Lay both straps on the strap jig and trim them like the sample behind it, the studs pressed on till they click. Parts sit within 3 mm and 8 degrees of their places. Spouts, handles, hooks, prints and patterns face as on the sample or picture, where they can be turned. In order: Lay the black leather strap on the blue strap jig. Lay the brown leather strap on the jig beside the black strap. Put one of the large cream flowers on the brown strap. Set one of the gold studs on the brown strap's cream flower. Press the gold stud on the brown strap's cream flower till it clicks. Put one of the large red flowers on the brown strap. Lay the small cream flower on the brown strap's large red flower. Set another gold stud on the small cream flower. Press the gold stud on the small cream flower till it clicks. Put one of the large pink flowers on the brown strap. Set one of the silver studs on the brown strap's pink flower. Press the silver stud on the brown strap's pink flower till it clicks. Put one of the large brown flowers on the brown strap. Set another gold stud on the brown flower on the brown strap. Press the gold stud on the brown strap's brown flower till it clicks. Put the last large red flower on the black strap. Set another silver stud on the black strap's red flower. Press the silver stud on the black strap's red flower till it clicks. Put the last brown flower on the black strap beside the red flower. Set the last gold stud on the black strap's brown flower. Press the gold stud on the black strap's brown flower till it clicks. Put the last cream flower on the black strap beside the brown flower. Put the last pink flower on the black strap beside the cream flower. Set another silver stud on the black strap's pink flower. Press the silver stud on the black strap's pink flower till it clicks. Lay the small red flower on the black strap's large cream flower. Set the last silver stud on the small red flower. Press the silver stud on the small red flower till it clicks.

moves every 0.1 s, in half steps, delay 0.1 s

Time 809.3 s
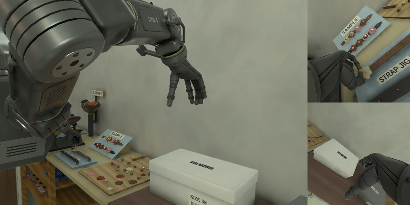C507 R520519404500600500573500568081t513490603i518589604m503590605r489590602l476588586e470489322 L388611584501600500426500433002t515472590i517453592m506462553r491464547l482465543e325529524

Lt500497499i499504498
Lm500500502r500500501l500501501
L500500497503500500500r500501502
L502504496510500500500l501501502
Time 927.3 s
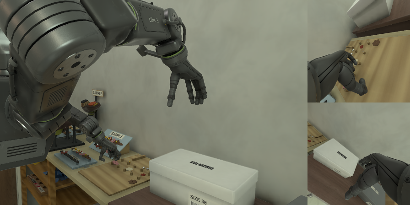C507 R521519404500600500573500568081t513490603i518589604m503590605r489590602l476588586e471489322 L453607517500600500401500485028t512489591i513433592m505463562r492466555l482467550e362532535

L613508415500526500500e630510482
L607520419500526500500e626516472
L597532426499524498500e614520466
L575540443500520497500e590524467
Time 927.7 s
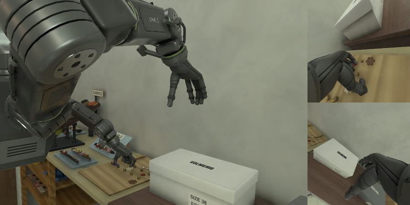C507 R521519404500600500573500568081t513490603i518589604m503590605r489590602l476588586e470489322 L472609503499600500400499500028t512489591i513433592m505463562r492466555l482467550e384534533

L550538461500516497500
L525526480
L510514493
hold
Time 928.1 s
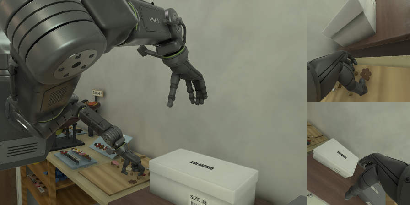C507 R521519404500600500573500568081t513490603i518589604m503590605r489590602l476588586e470489322 L481614497500600500400500509028t512489591i513433592m505463562r492466555l482467550e396537528

hold
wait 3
L496498501
L494498502
hold
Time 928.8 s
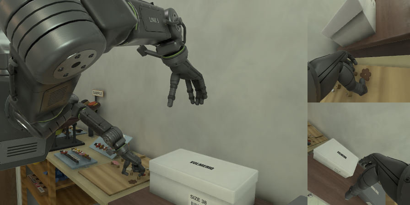C507 R521519404500600500573500568081t513490603i518589604m503590605r489590602l476588586e470489322 L481615497500600500400500509028t512489591i513433592m505463562r492466555l482467550e396538528

hold
hold
L497518500
L497534500
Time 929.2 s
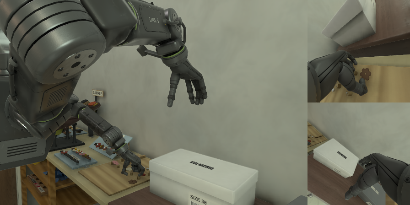C507 R521519404500600500573500568081t513490603i518589604m503590605r489590602l476588586e470489322 L481615497500600500400500509028t512489591i513433592m505463562r492466555l482467550e396538528

L497542500
L497538500
L497524500
hold
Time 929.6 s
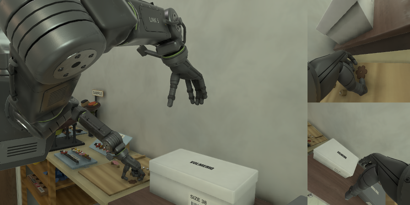C507 R521519404500600500573500568081t513490603i518589604m503590605r489590602l476588586e470489322 L481621497500600500400500509028t512489591i513433592m505463562r492466555l482467550e397542527

hold
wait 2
Lt501497500i500503500
Lt501494500i500505500
hold
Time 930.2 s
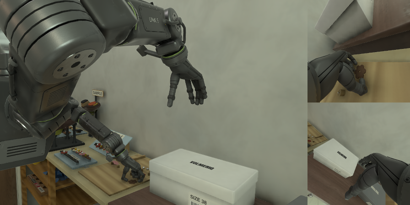C507 R521519404500600500573500568081t513490603i518589604m503590605r489590602l476588586e470489322 L481622497500600500400500509027t513488591i513433591m505463562r492466555l482467550e397543527

Li501505500
hold
hold
Lt500503500i500501500
Lt500500499i500504499m500500499r500500499
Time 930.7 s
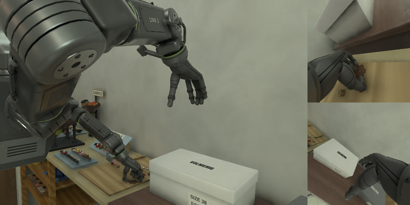C507 R521519404500600500573500568081t513490603i518589604m503590605r489590602l476588586e470489322 L481622497500600500400500509020t513483591i514438591m505463562r492466555l482467550e397543527

Lt500498499i500506499m500500497r500500497l500500498
L497492500i501505499l501500498
L498480501t501496499i501504499m500500497
L497458502t501495499i501504499m500500497r500500498l501500498
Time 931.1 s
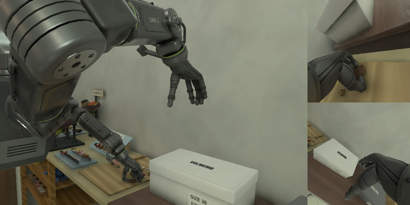C507 R521519404500600500573500568081t513490603i518589604m503590605r489590602l476588586e470489322 L480622497500600500400500509018t513483590i514442591m505463560r492466553l482467548e397543527

L490438507500498500500t500496500i500503500r500500498
L465424520500492500500t500498500i500502500m500500497l500500498
L438424540500486500500m500500499r499499499e429450535
L409444562500480500500i500501500e403458536
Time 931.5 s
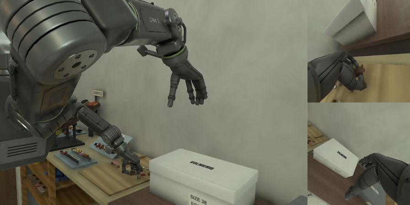C507 R521519404500600500573500568081t513490603i518589604m503590605r489590602l476588586e470489322 L479614498500600500400500508014t514480590i514443591m505463557r492466551l483467546e394538529

L391468575500474500500t500501500m500500502r500499501l500500501
L380488580498472501500t500501500m500500503r500500502
L375496584498470501500l500500502
L375500584498470501500i500501500m500500502r500500502l500500502
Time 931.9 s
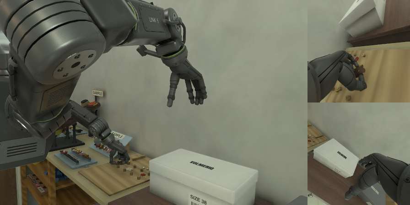C507 R520519404500600500573500568081t513490603i518589604m503590605r489590602l476588586e470489322 L462607511500600500400500493016t514481590i514443591m505463558r492466552l482467547e376533535

L375500584500470500500m500500502e366488496
L375500584501472502500e372486487
L375500584501472502500r500500501e376482479
L375500584501472502500i500501500m500500501l500500501
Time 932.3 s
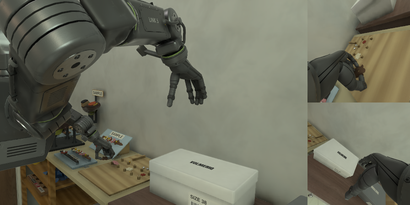C507 R520519404500600500573500568081t513490603i518589604m503590605r489590602l476588586e471489322 L444607523501600500402501479016t514481590i514443592m505463560r492466553l482467548e354532535

L377500582500470500500
L377500582500470500500
L377500582500470500500i500500499
L377500582501470502500
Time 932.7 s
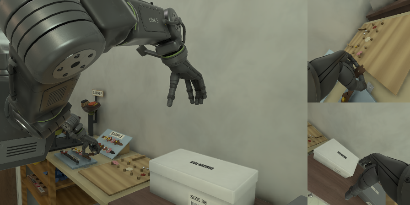C507 R520519404500600500573500568081t513490603i518589604m503590605r489590602l476588586e471489322 L424607536501600500407501463016t514481590i514442592m505463561r492466554l482467549e335530529

L377498582501470502500r500500501
L377500582501470502500i500501500
L377500582500472500500
L380504580500472500500
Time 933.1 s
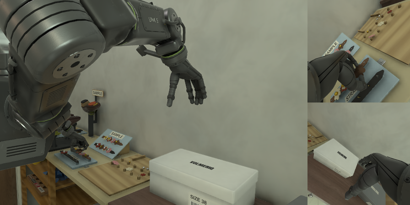C507 R520519404500600500573500568081t513490603i518589604m503590605r489590602l476588586e471489322 L402607552500600500416500446016t514481590i514442591m505463561r492466555l482467549e320528521

L388508574500474500500
L409510562501478502500
L431510545501482502500
L460508527
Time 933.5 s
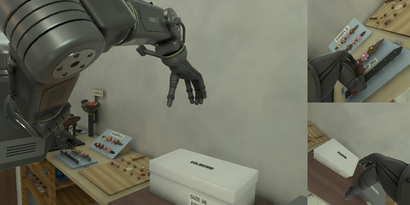C507 R520519404500600500573500568081t513490603i518589604m503590605r489590602l476588586e471489322 L385608563500600500424500435016t514481590i514442592m505463561r492466555l482467549e313527515

hold
hold
hold
L499498498
hold
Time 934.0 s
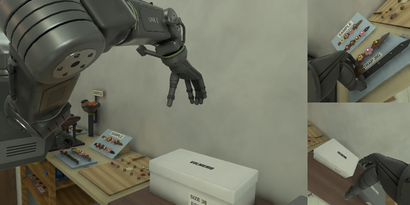C507 R520519404500600500573500568081t513490603i518589604m503590605r489590602l476588586e471489322 L382609566500600500426500433016t514481590i514442592m505463561r492466555l482467549e312526514

L499504496499502498500
L503516490498504497500
L504526485494508495500
L505532484494510495500
L505528486494508495500
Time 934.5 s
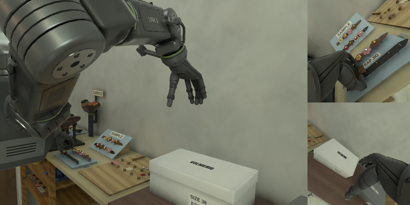C507 R520519404500600500573500568081t513490603i518589604m503590605r489590602l476588586e471489322 L382611565501600499425500434016t514481590i514442592m505463561r492466555l482467549e313527515

L502520493
L502514499
L501508502
L501508502
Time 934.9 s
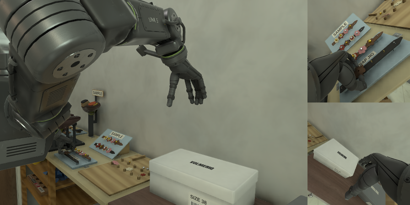C507 R520519404500600500573500568081t513490603i518589604m503590605r489590602l476588586e471489322 L383615563503600496422500437016t514481590i514442592m505463561r492466555l482467549e314527516

L500508500
L499506498
hold
hold
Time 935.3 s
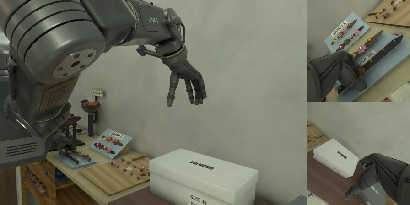C507 R520519404500600500573500568081t513490603i518589604m503590605r489590602l476588586e471489322 L383617564503600496422500437016t514481590i514442592m505463561r492466555l482467549e315528517

hold
hold
hold
Li500501500
Lt500501500i500499500
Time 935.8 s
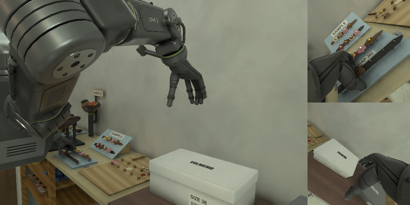C507 R520519404500600500573500568081t513490603i518589604m503590605r489590602l476588586e471489322 L383617564503600496422500437016t514481590i514442592m505463561r492466555l482467549e315528517

Lt500502500i500498500
Lt500503500i500498500
Lt500503500i500497500
Lt499505500i499494500
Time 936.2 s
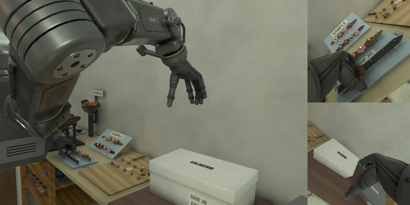C507 R520519404500600500573500568081t513490603i518589604m503590605r489590602l476588586e471489322 L383617564503600496423500437019t514483590i514440592m505463561r492466555l482467549e315528517

Lt499503500i499495500m500500501
Ll500500501
hold
L499496498
